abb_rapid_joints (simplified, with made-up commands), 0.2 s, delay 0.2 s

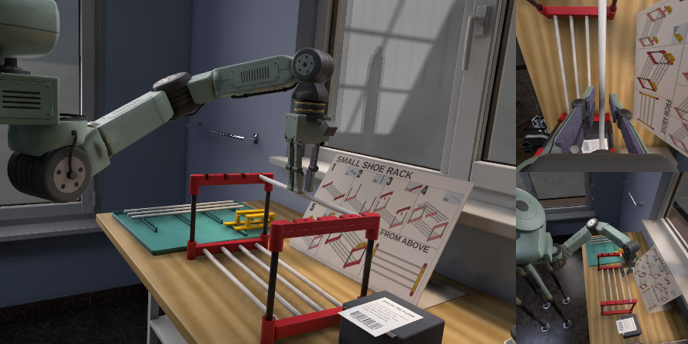R joints -27 115 78 91 65 100 27, 687 -200 1023, 0 0 -100, 99 -11 0, 24. Torso joints 615. Base. Camera 94 -875 1200, 57 81 -18, 82 -56 7
MoveAbsJ [-27.1,114.5,78.0,91.1,64.7,100.3,27.4], v10, fine, tool0;
g_MoveTo 23.7;
Set_torso [615.1];
Set_base [0.0,0.0,0.0];

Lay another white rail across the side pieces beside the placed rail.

MoveAbsJ [-37.9,116.4,74.5,93.5,62.0,102.2,21.7], v300, fine, tool0;
Set_base [0.0,0.1,0.0];
